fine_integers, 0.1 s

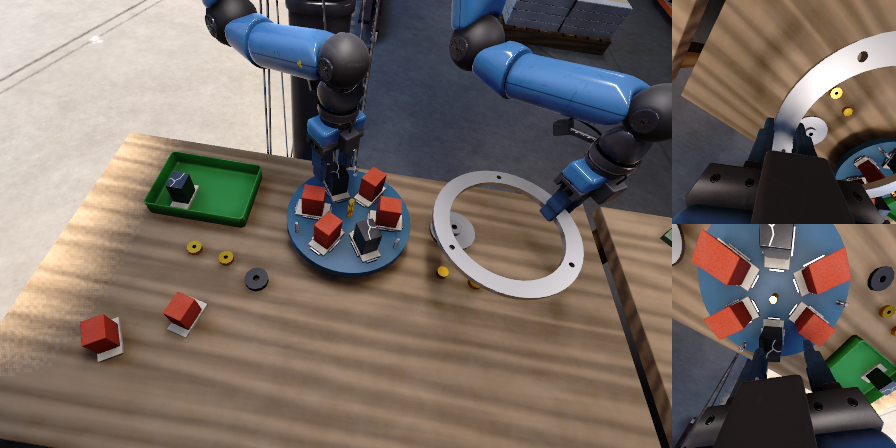R 364 17 156, 1 -1 -100, 58 -81 1, 52. L 478 436 177, 0 0 -100, 33 -94 0, 29. Base. Camera 838 -37 673, -54 9 -83, 4 100 8
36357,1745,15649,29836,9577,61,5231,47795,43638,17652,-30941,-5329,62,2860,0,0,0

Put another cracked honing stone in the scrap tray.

34774,2953,14921,30841,5881,-48,5231,47774,43565,17865,-31137,-5362,-6,1777,-9,-8,-3
